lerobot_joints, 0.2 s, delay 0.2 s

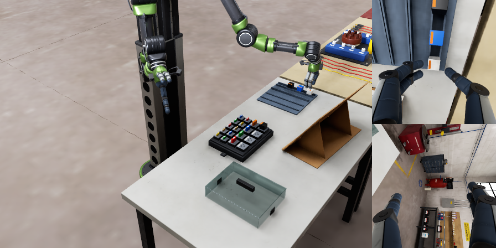R joints 31 -1 141 0 -100 -1, 504 -468 1259, 85 -49 -17, 15 -8 99, 126, tips 0 -75 146, 12 74 147, -12 74 147. L joints 29 24 64 -35 -74 -107, 539 535 899, 1 -4 -100, -10 99 -4, 42, tips 0 30 145, 12 -29 146, -12 -29 146. Torso joints 763. Base. Camera 1425 -1189 1966, -61 54 -58, 68 73 -4
{"right_j1.pos": 30.8, "right_j2.pos": -1.1, "right_j3.pos": 141.1, "right_j4.pos": 0.4, "right_j5.pos": -99.7, "right_j6.pos": -0.6, "right_grip.pos": 100, "right_thumb_x.pos": 0.0, "right_thumb_y.pos": -74.9, "right_thumb_z.pos": 145.6, "right_index_x.pos": 11.5, "right_index_y.pos": 73.7, "right_index_z.pos": 146.7, "right_middle_x.pos": -11.5, "right_middle_y.pos": 73.7, "right_middle_z.pos": 146.7, "left_j1.pos": 28.8, "left_j2.pos": 23.8, "left_j3.pos": 64.1, "left_j4.pos": -35.4, "left_j5.pos": -74.2, "left_j6.pos": -107.3, "left_grip.pos": 33, "left_thumb_x.pos": 0.0, "left_thumb_y.pos": 30.2, "left_thumb_z.pos": 145.3, "left_index_x.pos": 11.5, "left_index_y.pos": -28.5, "left_index_z.pos": 146.3, "left_middle_x.pos": -11.5, "left_middle_y.pos": -28.7, "left_middle_z.pos": 146.1, "t1.pos": 762.7, "forward.pos": 0.0, "left.pos": 0.0, "turn_left.pos": 0.0}

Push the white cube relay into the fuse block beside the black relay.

{"right_j1.pos": 30.7, "right_j2.pos": -1.1, "right_j3.pos": 141.1, "right_j4.pos": 0.4, "right_j5.pos": -99.7, "right_j6.pos": -0.5, "right_grip.pos": 100, "right_thumb_x.pos": 0.0, "right_thumb_y.pos": -74.8, "right_thumb_z.pos": 145.6, "right_index_x.pos": 11.5, "right_index_y.pos": 73.6, "right_index_z.pos": 146.8, "right_middle_x.pos": -11.5, "right_middle_y.pos": 73.6, "right_middle_z.pos": 146.8, "left_j1.pos": 28.6, "left_j2.pos": 23.7, "left_j3.pos": 63.9, "left_j4.pos": -35.6, "left_j5.pos": -73.9, "left_j6.pos": -107.1, "left_grip.pos": 33, "left_thumb_x.pos": 0.0, "left_thumb_y.pos": 29.5, "left_thumb_z.pos": 145.4, "left_index_x.pos": 11.5, "left_index_y.pos": -28.4, "left_index_z.pos": 146.2, "left_middle_x.pos": -11.5, "left_middle_y.pos": -28.9, "left_middle_z.pos": 146.0, "t1.pos": 762.7, "forward.pos": 0.0, "left.pos": 0.0, "turn_left.pos": 0.0}
